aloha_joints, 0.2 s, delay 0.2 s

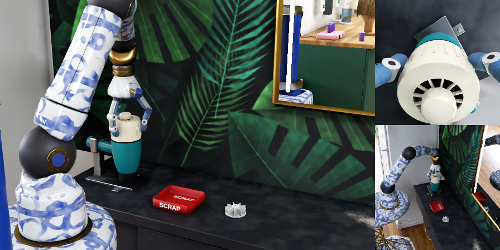R joints 30 27 51 102 -24 62 -84, 498 69 1020, 1 -1 -100, -40 92 -1, 78, tips 0 -46 146, 41 23 146, -42 23 146. Torso joints 542. Base. Camera -781 -666 1481, 88 38 -30, 39 -92 0
[0.530, 0.471, 0.896, 1.779, -0.424, 1.088, -1.467, 0.55, 0.000, -0.046, 0.146, 0.041, 0.023, 0.146, -0.042, 0.023, 0.146, 0.542, 0.000, 0.000, 0.000]

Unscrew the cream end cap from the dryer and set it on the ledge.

[0.657, 0.561, 1.106, 1.778, -0.562, 1.145, -2.171, 0.45, 0.000, -0.029, 0.143, 0.021, 0.010, 0.142, -0.018, 0.013, 0.141, 0.542, 0.000, 0.000, 0.000]
